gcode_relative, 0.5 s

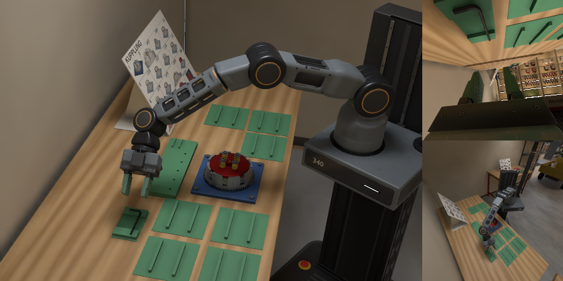R 647 -308 114, 66 39 -64, -50 87 0, 40. Base. Camera 1421 600 1088, -63 -54 -56, -67 74 4

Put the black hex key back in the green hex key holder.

G91 G1 X-0.2 Y-0.1 Z10.8
